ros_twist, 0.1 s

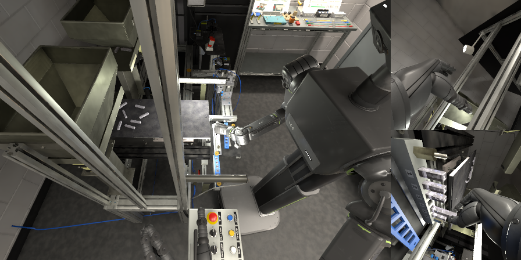R 273 -339 923, -13 -81 -58, 99 -16 1, 2, tips 13 29 105, 13 49 106, 6 37 55, -8 35 50, -18 34 44. L 548 194 1457, 15 -98 13, -88 -19 -43, 81, tips 13 10 103, 18 -89 104, 3 -89 105, -11 -90 102, -24 -88 86. Base. Camera 533 235 1793, -11 -55 -83, -99 17 2

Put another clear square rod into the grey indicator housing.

right_twist: {linear: {x: -0.002, y: -0.004, z: -0.027}, angular: {x: 0.00, y: 0.00, z: 0.00}}
right_gripper: {position: 0.000}
right_thumb: {thumb_x: 0.000, thumb_y: 0.000, thumb_z: 0.000}
right_index: {index_x: 0.000, index_y: 0.000, index_z: 0.000}
right_middle: {middle_x: 0.000, middle_y: -0.010, middle_z: 0.009}
right_ring: {ring_x: 0.000, ring_y: 0.000, ring_z: 0.000}
right_little: {little_x: -0.004, little_y: 0.000, little_z: 0.011}
left_twist: {linear: {x: 0.000, y: 0.000, z: 0.000}, angular: {x: 0.00, y: 0.00, z: 0.00}}
left_gripper: {position: 0.081}
left_thumb: {thumb_x: 0.000, thumb_y: 0.000, thumb_z: 0.000}
left_index: {index_x: 0.000, index_y: 0.000, index_z: 0.000}
left_middle: {middle_x: 0.000, middle_y: 0.000, middle_z: 0.000}
left_ring: {ring_x: 0.000, ring_y: 0.000, ring_z: 0.000}
left_little: {little_x: 0.000, little_y: 0.000, little_z: 0.000}
cmd_vel: {linear: {x: 0.000, y: 0.000}, angular: {z: 0.00}}
